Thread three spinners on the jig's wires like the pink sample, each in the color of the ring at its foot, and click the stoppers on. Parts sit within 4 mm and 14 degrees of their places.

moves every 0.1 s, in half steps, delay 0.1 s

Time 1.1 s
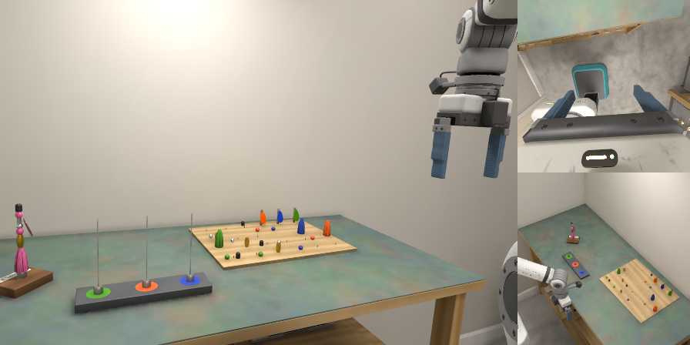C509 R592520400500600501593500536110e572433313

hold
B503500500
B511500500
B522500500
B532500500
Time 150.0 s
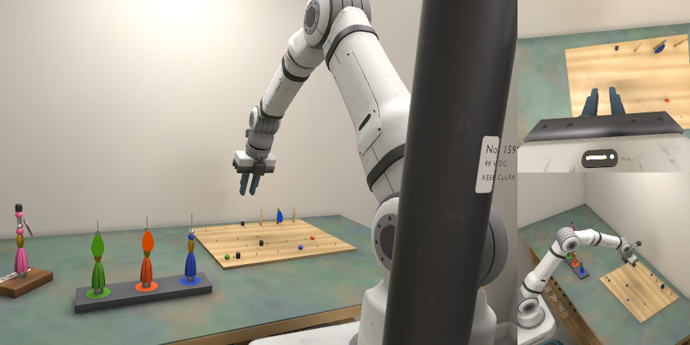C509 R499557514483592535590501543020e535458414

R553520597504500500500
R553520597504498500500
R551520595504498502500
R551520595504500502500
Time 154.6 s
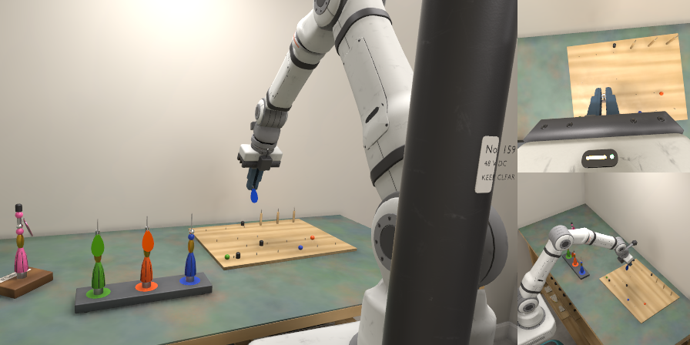C509 R500550503482591538591500542007e538452406

R459468399
R459470399498500498500
R457470397498500498500
R457470397
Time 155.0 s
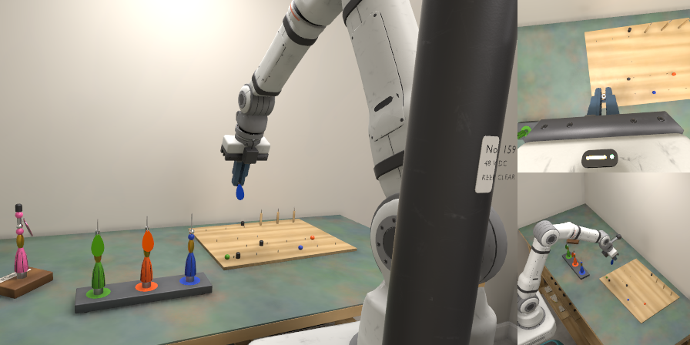C509 R491543481483591538591500542007e538443390

R457470399498502500500
R457470399
R457472397496500500500
R457480397496500498500
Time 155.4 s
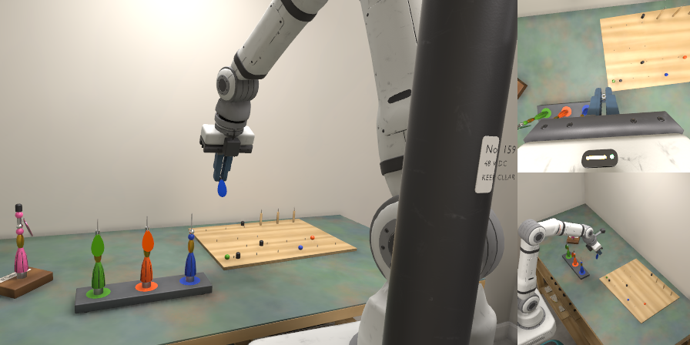C509 R481537459484591537591500541007e540437375

R457496399
R461526409
R469552426
R479560458
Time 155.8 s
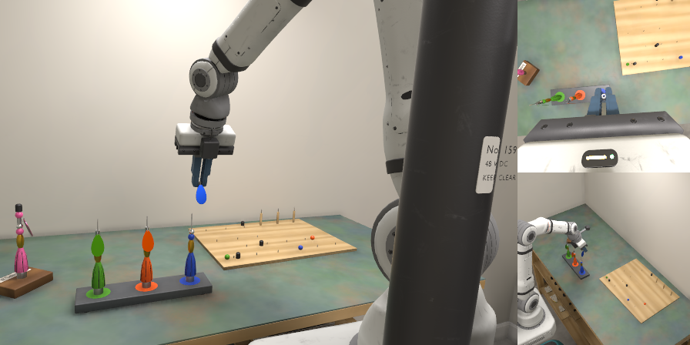C509 R473539438484592536591500541007e541435366

R490554482
R498532496
hold
R502500500
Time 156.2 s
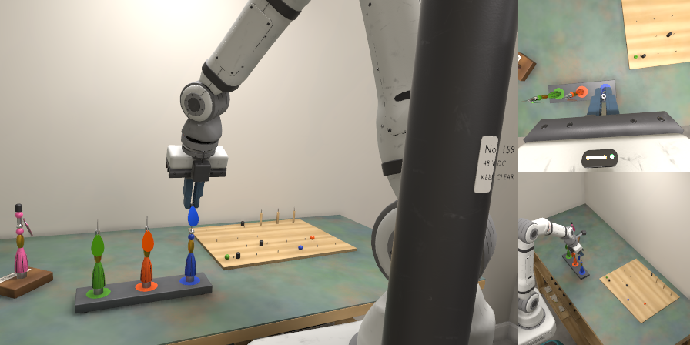C509 R471548435484592536591500541007e536436368

hold
hold
hold
R500506498
R500512498498500500500
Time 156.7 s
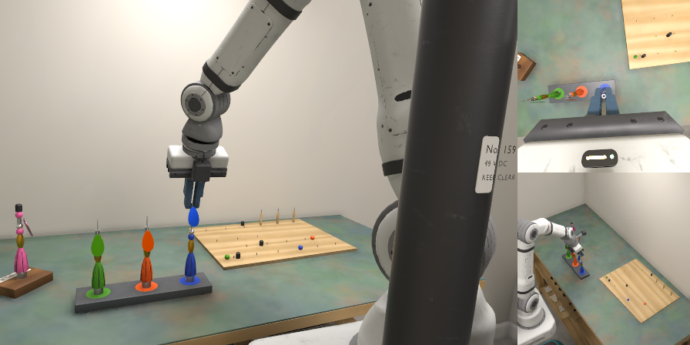C509 R471548435484592536591500541007e537436368

R500514500
R502516500
R502520500
R500526500
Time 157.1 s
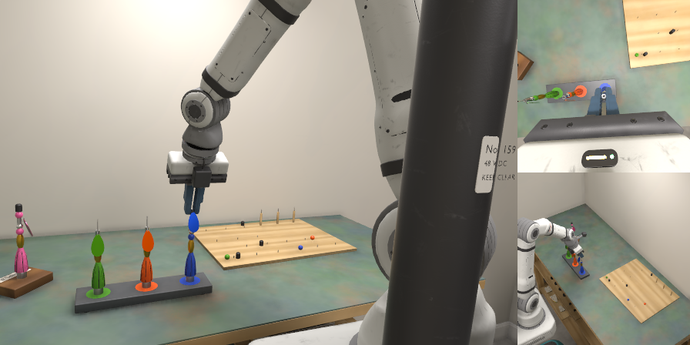C509 R471552434484592535591500541007e535437369

R500530500
R500528500
R500520500
R500514500
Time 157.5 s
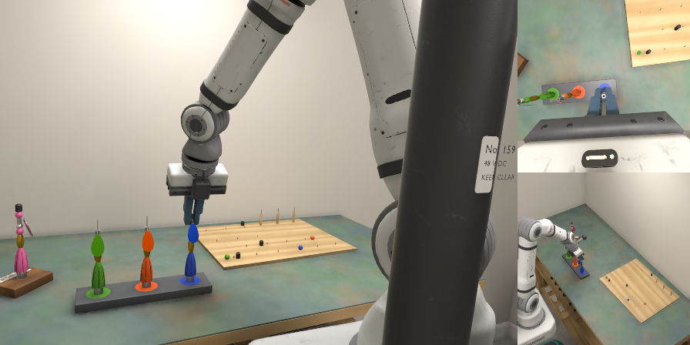C509 R471558435484592535591500541007e532438372

hold
hold
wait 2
R500500500500500500513
hold
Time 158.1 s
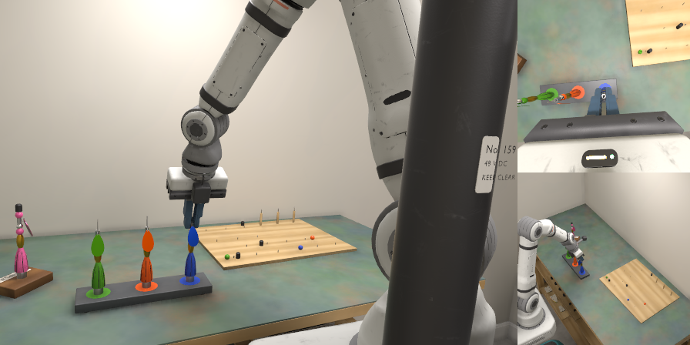C509 R471559435484592535591500541007e531439373

hold
hold
hold
hold
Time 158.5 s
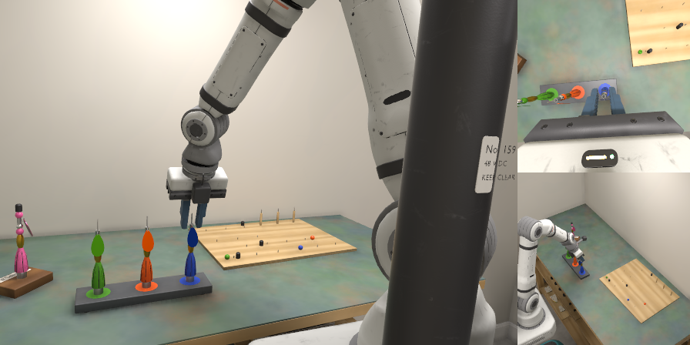C509 R471559435484592535591501541020e531439373

R500476500
R500450500
R502422502
R504414510498504500504
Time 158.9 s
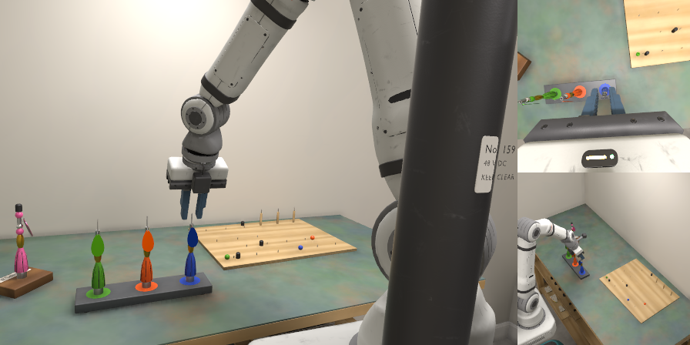C509 R471552435484592535591500541020e534437370

R514448536494514498500
R525498558488524498500
R525536564484532500500
R523548554484534500500
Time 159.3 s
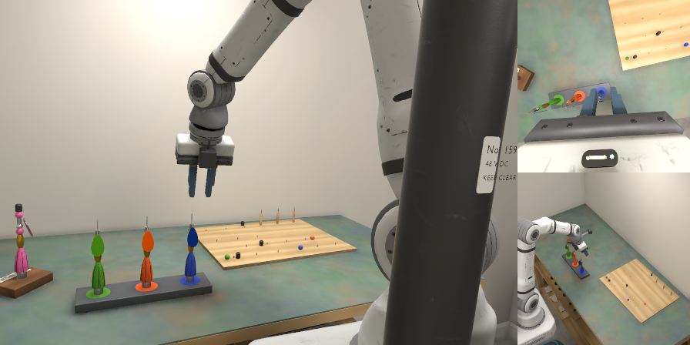C509 R475545443488594531596502529024e537437370

R523552544484536500500
R523552544484536500500
R523552546484536500500
R521552544486534500500
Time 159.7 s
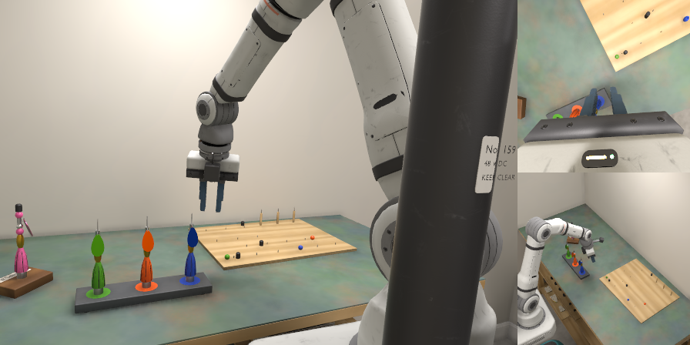C509 R480556453495598521600505503024e531441382

R519552542486534500500
R521552542484536500500
R521552544484536500500
R519554542484534500500
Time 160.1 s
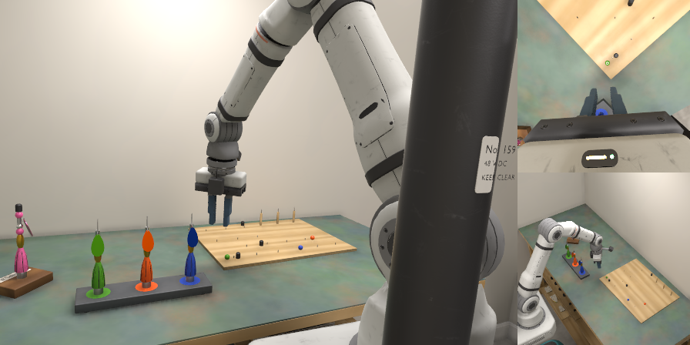C509 R484567462498599510597504476024e526449395

R519564542486530500500
R519572540490524500500
R512566530
R506550514500504500500
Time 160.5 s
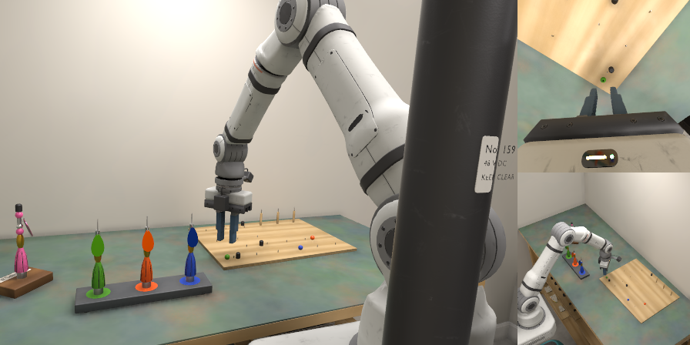C509 R488581471499600501590501457024e523459409

R502526504
R500508500500500500500
hold
hold
R500500500
